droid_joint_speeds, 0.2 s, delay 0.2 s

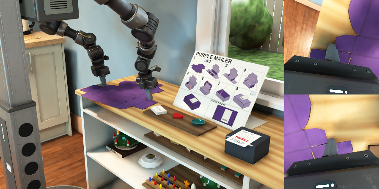R joints 54 10 -101 54 -40 -27 119, 556 -127 14, 27 3 -96, 12 -99 0, 0. L joints 38 26 -72 70 -43 -46 111, 511 228 14, 26 4 -96, 12 -99 -1, 0. Torso joints 927. Base. Camera -579 -1349 634, 62 71 -34, 75 -66 -1

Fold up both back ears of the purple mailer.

[0.00, 0.01, 0.13, 0.02, -0.26, 0.01, 0.17, 1.00, 0.10, -0.04, 0.04, -0.17, -0.22, 0.16, -0.12, 1.00, 0.000, 0.000, 0.000, 0.00]
